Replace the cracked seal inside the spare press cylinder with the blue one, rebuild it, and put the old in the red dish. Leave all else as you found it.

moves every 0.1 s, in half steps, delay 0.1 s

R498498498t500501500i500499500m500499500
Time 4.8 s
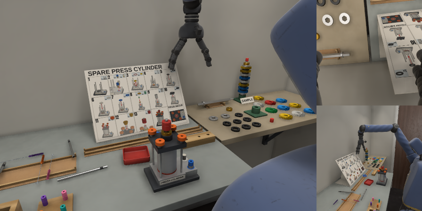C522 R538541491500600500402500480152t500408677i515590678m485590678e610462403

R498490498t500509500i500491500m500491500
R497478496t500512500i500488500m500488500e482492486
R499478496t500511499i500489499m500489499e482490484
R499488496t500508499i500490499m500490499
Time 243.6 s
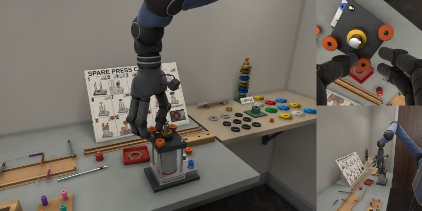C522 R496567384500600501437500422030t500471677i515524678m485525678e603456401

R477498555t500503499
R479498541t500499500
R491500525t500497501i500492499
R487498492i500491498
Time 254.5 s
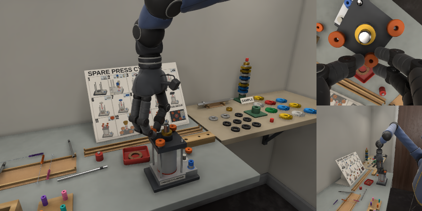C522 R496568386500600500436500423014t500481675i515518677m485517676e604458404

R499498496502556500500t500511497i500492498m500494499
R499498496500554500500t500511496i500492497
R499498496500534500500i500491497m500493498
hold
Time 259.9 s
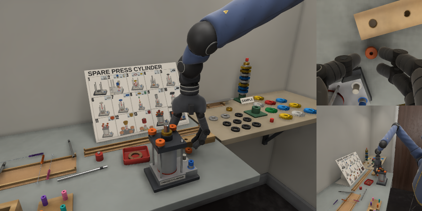C522 R525594410500600500600500502027t500474676i515524678m485524678e625458406

R498522500
R498528498
R500524498
R500516498502500502500t500503500i500496500m500497500
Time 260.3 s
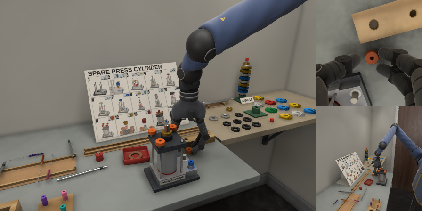C522 R525600410500600500600500502027t500474676i515524678m485524678e624460409

Rt500511500i500489500m500489500
Rt500503499i500498499m500498499
Rt500501500i500498500m500499500
Rt500502499i500498499m500499500
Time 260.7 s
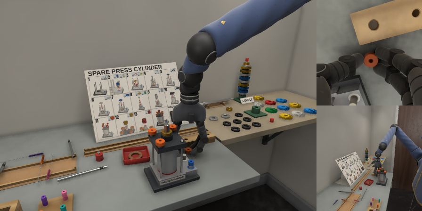C522 R525601410499600500600501502017t500479676i515520678m485519677e623461410

Rt500509498i500492498m500494499
R500498498t500514495i500488496m500489497
Rt500515494i500487495m500488496
Rt500512496i500490497m500491497
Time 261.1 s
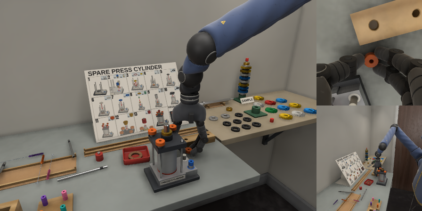C522 R525601410499600500600501502013t500482676i515517678m485517677e623461410

Rt500509497i500492498m500493498
hold
hold
R498486498
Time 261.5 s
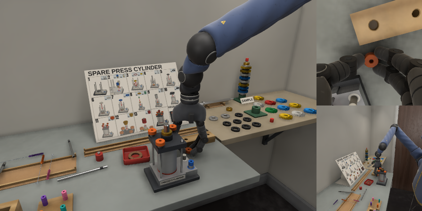C522 R525601410499600500600501502013t500482676i515518678m485517678e623461410

R498468498e506486485
R499444496e515474474
R499424496e522468467
R500406498e527466460
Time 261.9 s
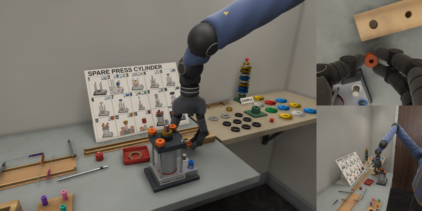C522 R525593410499600501600501502013t500482676i515518678m485517678e625458406

R499392496t500510496i500491497m500492497e528462452
R494388483t500512495i500490496m500491496e521460447
R490394469500504498500t500513495i500489496m500490496e513462448
R484418458500528498500t500514494i500488495m500489496e503474465
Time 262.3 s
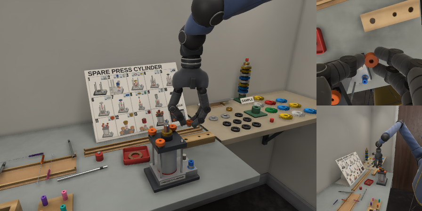C522 R525570408499600501600501502013t500482676i515517678m485517677e632449395

R483444450500554498500m500490496e498488484
R480464442498570498500e494498497
R479476436498576500500e488502504
R478484428500576500500
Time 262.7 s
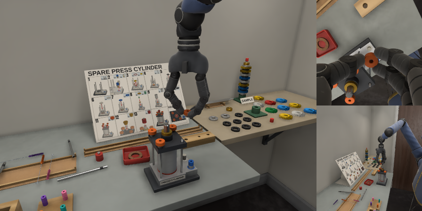C522 R521559397500600500592501461012t500482676i515517678m485516677e632445390

R478490424500574500500
R479496430498568500500
R480496440498556500500e479506509
R486498455498540498500e482502502
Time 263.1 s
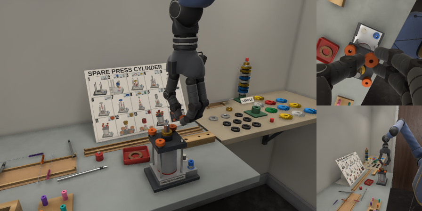C522 R517557382499600501559501419012t500482676i515517678m485516677e628446392

R492498471498526498500
R496498486500514500500
Rt500511496i500490497m500492497
Rt500509497i500492498m500493498
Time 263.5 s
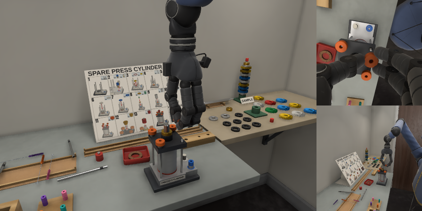C522 R516557377500600501545501410012t500482676i515517678m485516677e625446391

hold
R497500496i500492497
R499508496498500500500
R500518498
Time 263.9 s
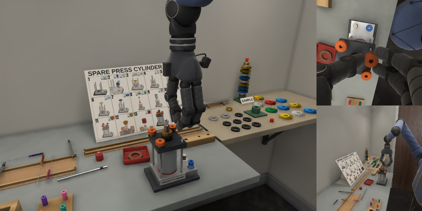C522 R516557377500600501545501411013t500481676i515517678m485517678e625446391

R500528500
R500534498
R499530496
R499520496
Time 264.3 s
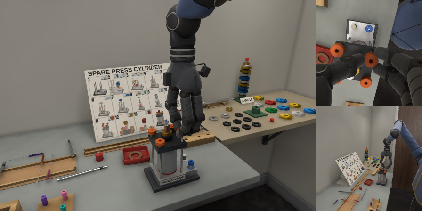C522 R516564377500600500545500411013t500481676i515517678m485517678e624449395

R500512498
R500510498500504500500
R500506498500532500500e499506508
R500502498500560500500
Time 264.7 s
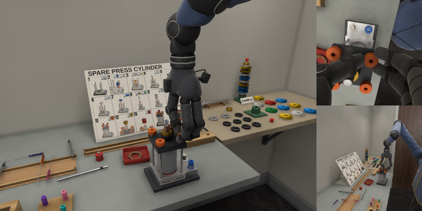C522 R516567377500600500541500409013t500481676i515517678m485517677e623451398

R502500498500574500500t500511496
R502500498500576500500t500512495i500491496m500492497e500514516
R501500496502576498500t500514494i500490496m500491497
R501500496502576498500t500514494i500489496m500490496
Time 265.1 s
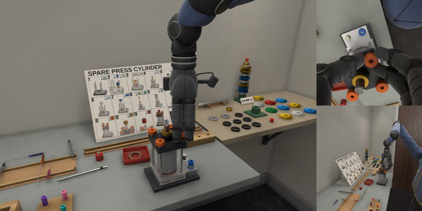C522 R516567377499600500487500401013t500482676i515517678m485516677e623453401

R501500496500576500500e502516516
R501498496500570500500m500491497
R501494496500544500500
R499492496
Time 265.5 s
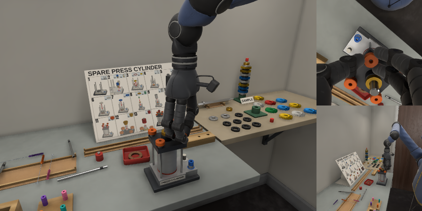C522 R517567377499600500439499421012t500481676i515517677m485516677e623455403

R499492496
hold
hold
R497494496500496498500t500507497i500495498m500495498
R496496497500490498500t500501500i500499500m500499500
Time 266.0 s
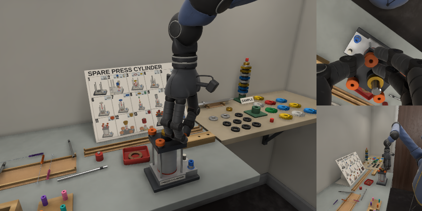C522 R517567377499600500437499422013t500481676i515517678m485516677e623456404

R496496497500470500500t500499500i500502500m500502500
R496496497500448500500t500498500i500503500m500503500e501490490
R495498495500436500500t500497499i500504500m500505500
R496498488500436500500t500496499i500505500m500506500
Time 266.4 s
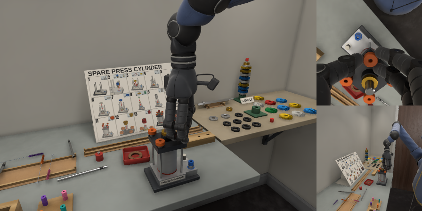C522 R516567377500600499461500408018t500478677i515519678m485518677e622455402

R509500464500460500500t500496499e509492489
R525500446t500497500i500503500e517492492
R539500473m500502500e537502503
R540500513t500509498e548512512
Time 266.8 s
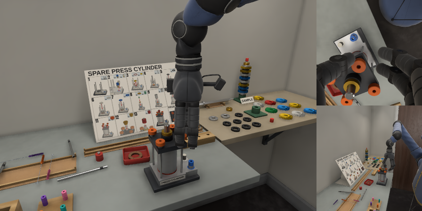C522 R520567370500600500484500401036t500465678i515524678m485524678e623452399

R517500540t500507499e532512514
R488500544500500500500t500503500e499508510
R455500528e464502505
R441498508m500498500e445500499
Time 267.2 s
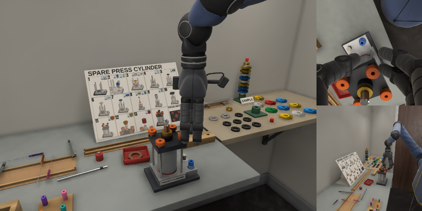C522 R521567378500600499484499401030t500474676i515524678m485530678e628454401

R452500484m500493499e453498498
R477500465e475498495
R515498460m500499500e510498499
R539496461e534500501
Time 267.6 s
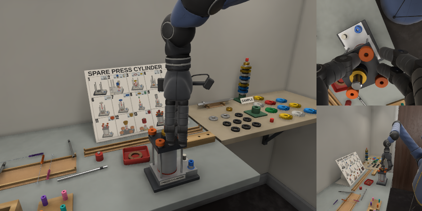C522 R514567375500600500484500401030t500472677i515525678m485524678e619453400

R536498465e529502504
R517500474t500509498e513504504
R518500498t500512497e525506507
R529498524t500512497e544510512
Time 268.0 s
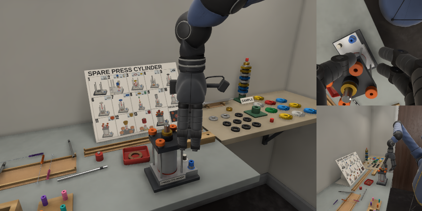C522 R520567370500600500484500401034t500468678i515525678m485524678e624452400

R518498542e532510514
R488498544t500499500e499508510
R455500528t500497501e464504505
R441500508e445500499
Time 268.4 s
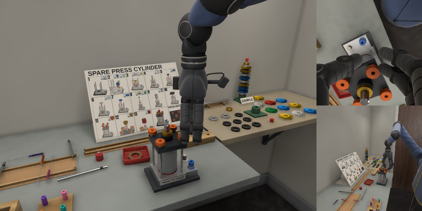C522 R521567378500600499484499401028t500477676i515525678m485530679e628454402

R452500486t500498501m500493499e453498496
R475498465e475496495
R515496458m500499500e510498499
R541496460e534500501
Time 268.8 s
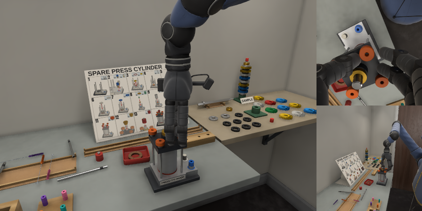C522 R513567374500600500484500401030t500472677i515525678m485524678e619453401

R536498465t500505499e529502502
R517500474t500509498e513502504
R518500498t500512497e523506509
R529500524t500512497e544512512
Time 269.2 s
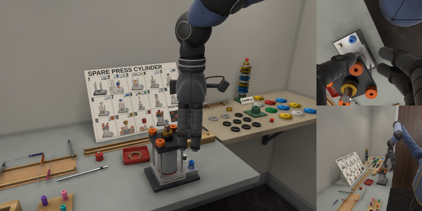C522 R521567370500600501484500401034t500468678i515525678m485524678e624453400

R516500542e532512512
R488498546t500499500e501508510
R457498528t500497501e464502505
R441500508e445500499
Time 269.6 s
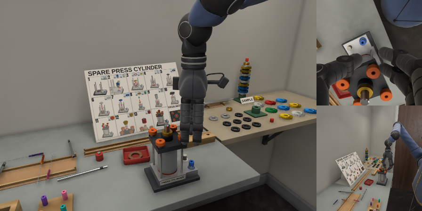C522 R521567378500600499484499401029t500476676i515525678m485531680e628454402

R450500486m500492498e451498496
R475498465e475496495
R515498458t500499500m500499499e510498499
R541498460e534500501
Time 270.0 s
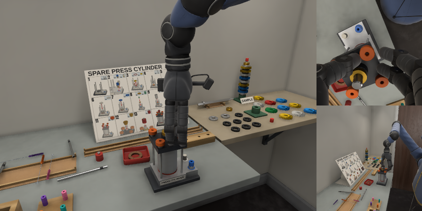C522 R513568374500600500484500401029t500473677i515525678m485524678e619453401

R536498465m500501500e529502504
R517500474t500508499e513504504
R518500498t500512498e523506509
R529498524t500512497e544510512
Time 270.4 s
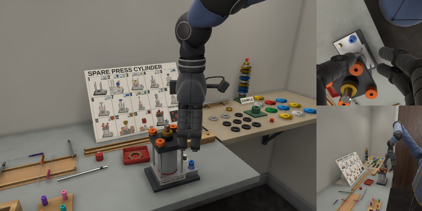C522 R520568370500600501484501401034t500467678i515525678m485524678e624453400

R518498542e532512512
R488500546t500499500e501510510
R455500528e464504505
R439500508t500497501e445498499
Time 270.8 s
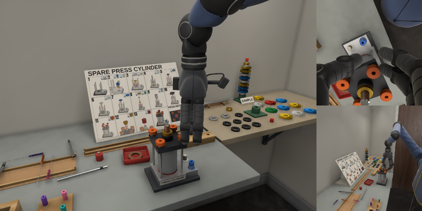C522 R521567378500600499484499401029t500476676i515525678m485532679e628455402

R450500484m500491499
R475498465m500496500
R515498460m500499500
R541496462
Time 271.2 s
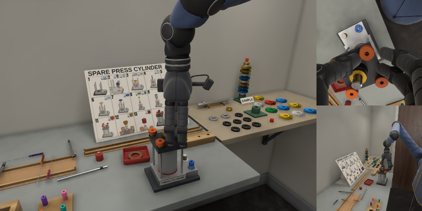C522 R513568374500600500484500401029t500473677i515525678m485524678e618454401

R536498465
R517500474t500508498
R518498498t500511498e525502503
R529498524t500512497e545506508
